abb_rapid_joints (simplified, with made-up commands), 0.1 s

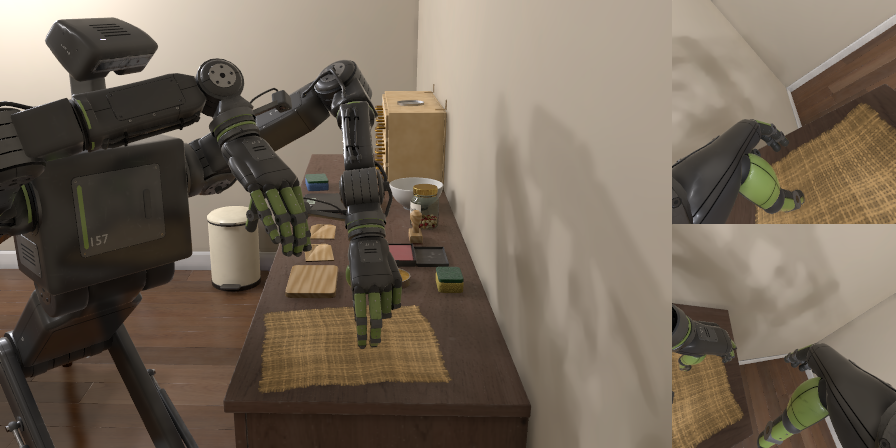R joints 117 9 -86 87 -100 92 -103, 491 48 1047, 0 0 -100, 100 0 0, 96, tips 15 -12 123, 21 106 124, 4 106 125, -13 107 122, -28 104 102. L joints -49 141 36 102 110 -25 11, 533 181 871, 0 0 -100, -82 58 0, 65, tips 15 -7 124, 24 -87 125, 6 -87 125, -10 -40 66, -21 -39 59. Torso joints 284. Camera 1220 -502 1358, -70 64 -31, 68 74 -1
T_ROB_R: MoveAbsJ [117.0,8.9,-85.7,86.6,-100.1,92.2,-102.9], v10, fine, tool0;
T_ROB_R: g_MoveTo 96.0;
T_ROB_R: Set_thumb [14.9,-12.0,123.1];
T_ROB_R: Set_index [21.1,105.6,124.2];
T_ROB_R: Set_middle [3.9,106.3,125.3];
T_ROB_R: Set_ring [-12.6,106.7,121.6];
T_ROB_R: Set_little [-28.2,104.3,102.2];
T_ROB_L: MoveAbsJ [-49.0,141.1,35.8,101.9,110.5,-25.5,11.5], v10, fine, tool0;
T_ROB_L: g_MoveTo 64.9;
T_ROB_L: Set_thumb [15.0,-7.0,124.4];
T_ROB_L: Set_index [23.8,-86.7,125.5];
T_ROB_L: Set_middle [5.8,-87.1,125.4];
T_ROB_L: Set_ring [-10.3,-40.4,66.0];
T_ROB_L: Set_little [-20.9,-39.3,59.5];
Set_torso [284.1];

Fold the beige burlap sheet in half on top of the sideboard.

T_ROB_R: MoveAbsJ [117.0,8.9,-85.7,86.7,-100.1,92.2,-102.8], v10, fine, tool0;
T_ROB_L: MoveAbsJ [-54.1,141.9,37.8,100.4,107.0,-23.1,12.3], v300, fine, tool0;
T_ROB_L: g_MoveTo 64.7;
T_ROB_L: Set_thumb [15.1,-6.3,124.3];
T_ROB_L: Set_index [23.8,-86.5,125.5];
T_ROB_L: Set_middle [5.9,-86.9,125.3];
T_ROB_L: Set_ring [-10.4,-40.5,65.8];
T_ROB_L: Set_little [-20.7,-39.5,60.0];
